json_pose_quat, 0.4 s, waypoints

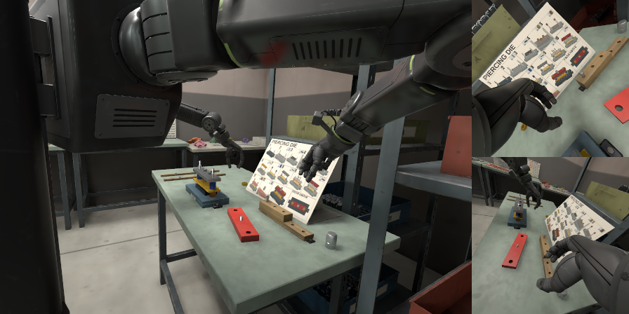R 423 -258 230, -21 31 -93, 82 57 0, 40, tips 12 13 105, 20 65 106, 5 66 106, -8 34 55, -17 33 50. L 577 113 171, -2 -1 -100, -83 56 1, 24, tips 13 -21 105, 20 -58 106, 6 -57 106, -8 -33 55, -18 -33 50. Base. Camera -130 -477 372, 76 63 -18, 64 -77 4
{"right": {"position": [0.423, -0.258, 0.230], "rotation": [0.168, -0.453, -0.871, -0.088], "gripper": 0.040, "thumb": [0.012, 0.013, 0.105], "index": [0.020, 0.065, 0.106], "middle": [0.005, 0.066, 0.106], "ring": [-0.008, 0.034, 0.055], "little": [-0.017, 0.033, 0.050]}, "left": {"position": [0.577, 0.113, 0.171], "rotation": [0.010, 0.467, -0.884, 0.000], "gripper": 0.024, "thumb": [0.013, -0.021, 0.105], "index": [0.020, -0.058, 0.106], "middle": [0.006, -0.057, 0.106], "ring": [-0.008, -0.033, 0.055], "little": [-0.018, -0.033, 0.050]}, "base": [0.000, 0.000, 0.000]}

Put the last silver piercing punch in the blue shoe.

{"right": {"position": [0.423, -0.259, 0.230], "rotation": [0.169, -0.453, -0.871, -0.089], "thumb": [0.013, 0.012, 0.105]}, "left": {"position": [0.604, -0.038, 0.105], "rotation": [0.001, 0.466, -0.885, 0.005], "little": [-0.017, -0.033, 0.050]}}
